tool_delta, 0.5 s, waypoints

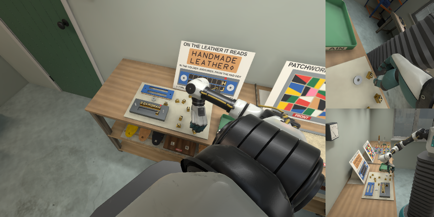R 169 670 351, -19 98 -5, 24 0 -97, 15, tips 15 26 124, 15 68 126, 7 43 74, -10 40 66, -21 39 60. Base. Head -38 55. Camera 739, 0 82 57, 100 0 0

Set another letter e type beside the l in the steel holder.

R505500516500500500499t500500500i500500500m500500500r500500499l500500500 B500500500
